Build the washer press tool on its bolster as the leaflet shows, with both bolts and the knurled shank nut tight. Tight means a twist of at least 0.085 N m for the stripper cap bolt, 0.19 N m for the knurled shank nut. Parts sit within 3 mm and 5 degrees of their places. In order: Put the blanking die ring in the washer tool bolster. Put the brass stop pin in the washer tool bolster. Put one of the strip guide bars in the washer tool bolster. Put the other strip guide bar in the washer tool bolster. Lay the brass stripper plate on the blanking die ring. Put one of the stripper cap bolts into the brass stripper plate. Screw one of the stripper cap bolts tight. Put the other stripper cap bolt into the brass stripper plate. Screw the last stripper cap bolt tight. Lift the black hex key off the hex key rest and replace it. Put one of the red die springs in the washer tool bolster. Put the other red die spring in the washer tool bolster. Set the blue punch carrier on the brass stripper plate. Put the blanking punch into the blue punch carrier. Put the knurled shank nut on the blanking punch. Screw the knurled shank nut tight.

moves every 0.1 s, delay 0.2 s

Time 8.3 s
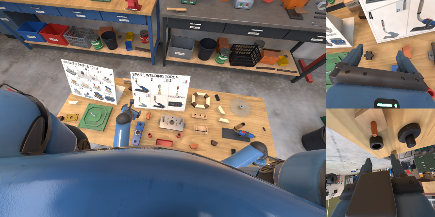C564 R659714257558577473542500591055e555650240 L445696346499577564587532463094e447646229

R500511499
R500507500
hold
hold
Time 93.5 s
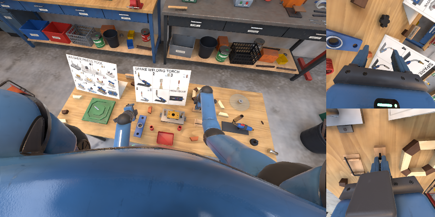C564 R566715358500600501504499600009e557641278 L445698346499577564481437575065e447646229

R476464498511478498500
R466467496515471497500
R459471496518466495500
R455479495516466495500
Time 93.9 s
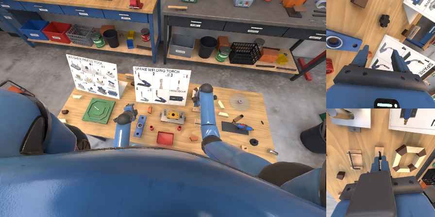C564 R560702357501599512484489598009e555644271 L445698346499577564481437575065e447646229

R454487493511467495500
R452497491503465494500
R451506490496464492500
R452516488489464491500
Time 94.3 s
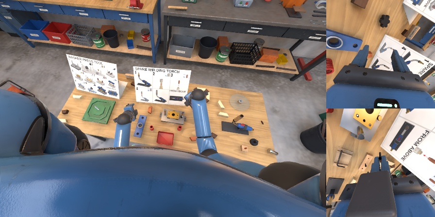C564 R538692355496594533433473569009e550648257 L445698346499577564481437575065e447646229

R455522487485464491500
R463523488485468492500
R472520490487475494500
R481515493491482496500
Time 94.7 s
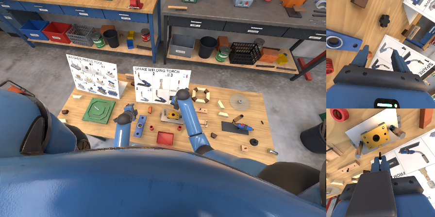C564 R518700349496599514403492525009e544645266 L445698346499577564481437575065e447646229

R488510496494488498500
R494505497497494499500
R499501499
hold
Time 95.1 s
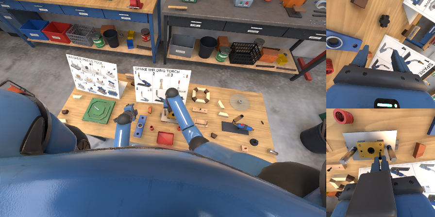C564 R510706347500600501400500502009e540643272 L445698346499577564481437575065e447646229

hold
hold
R500501500
R500503501
R500504502
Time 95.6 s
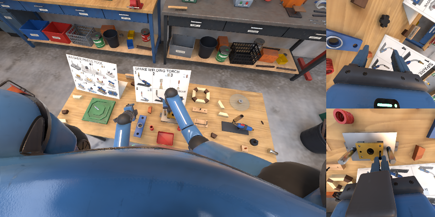C564 R510706347500600500400500500009e540643272 L445698346499577564481437575065e447646229

R500504501
R500504500
R500504500
R500503499
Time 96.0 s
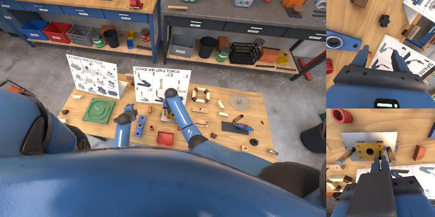C564 R510708347500600500400500500009e539642273 L445698346499577564481437575065e447646229

R500503499
R500505500
R500505500
R500504500
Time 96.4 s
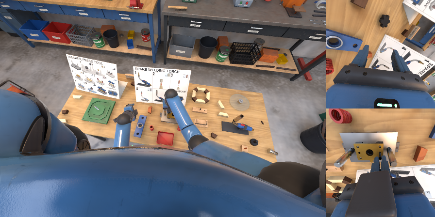C564 R510710347500600500400500500009e539642273 L445698346499577564481437575065e447646229

R500505500
R500505500
R500505500
R501505500
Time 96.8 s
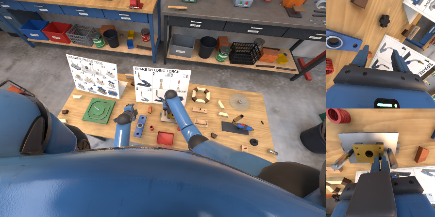C564 R510712347500600500400500500009e539642273 L445698346499577564481437575065e447646229

R501505500
R500505500
R500505500
R500504500
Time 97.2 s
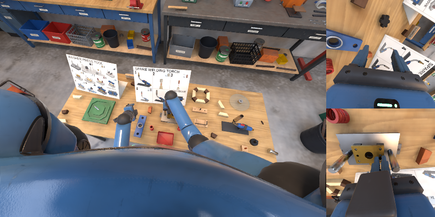C564 R510715347500600500400500500009e539642274 L445698346499577564481437575065e447646229

R500502500
hold
hold
R502501499500522500500
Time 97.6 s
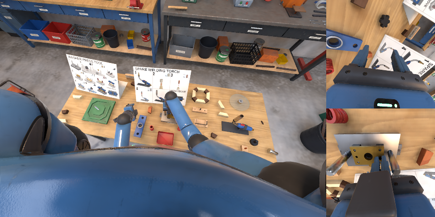C564 R510716347500600500400500500009e539642274 L445698346499577564481437575065e447646229

R503500499500544500500
R503500498500550500500
R503500498500551500500
R502500497500551500500
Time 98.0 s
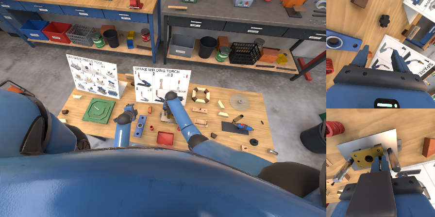C564 R511716347500600500405500533009e539642274 L445698346499577564481437575065e447646229

R502500497500551500500
R501500497500551500500
R500500497500551501500
R500500497500551501500
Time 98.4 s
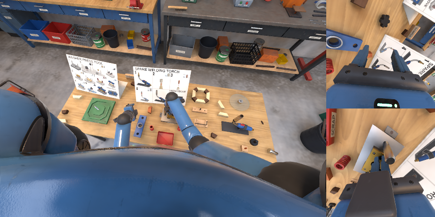C564 R512716346500600501456500590009e540643272 L445698346499577564481437575065e447646229

R499500497500551500500
R498500497500551500500
R498500498500551501500
R497500498500551501500
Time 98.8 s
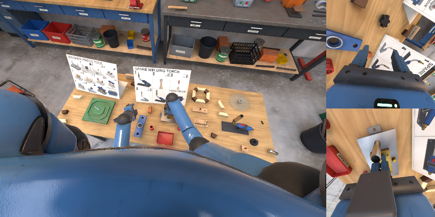C564 R512716344501600501533499595008e540643271 L445698346499577564481437575065e447646229

R497500499500551501500
R497500500500551500500
R497500500500550500500
R497500501500550500500
